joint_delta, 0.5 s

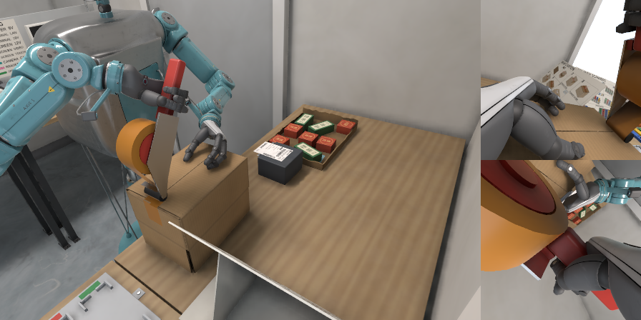R joints 46 63 -18 128 69 -53 -100, 535 -251 409, 100 5 0, -4 84 -54, 0, tips 37 74 92, 19 31 100, 5 34 72. L joints 51 8 -68 91 13 -26 103, 484 -194 208, -6 -93 -35, -98 11 -14, 59, tips 16 -10 125, 21 -85 125, 5 -84 125. Torso joints 326. Base. Camera 905 -694 645, -42 71 -57, 88 47 -6

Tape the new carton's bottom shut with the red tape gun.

R634313330511297345592500t498512486i499495496m500499499 L395540509703403374519503t498503500i500499500m500499500 B500500500
